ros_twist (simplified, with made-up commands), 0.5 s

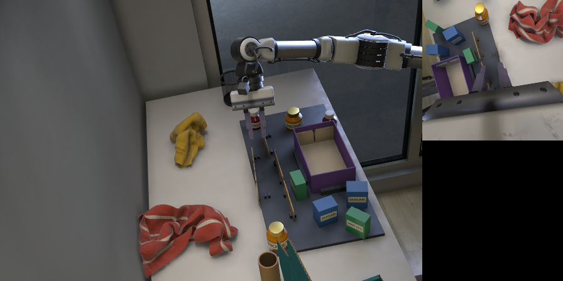R 867 -231 184, 21 47 -86, 92 -40 0, 22. Base. Camera 1277 730 1094, -21 -73 -65, -90 41 -16

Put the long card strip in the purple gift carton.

twist: {linear: {x: 0.034, y: -0.012, z: -0.131}, angular: {x: 0.02, y: 0.00, z: 0.02}}
gripper: {position: 0.022}
cmd_vel: {linear: {x: 0.000, y: 0.000}, angular: {z: 0.000}}
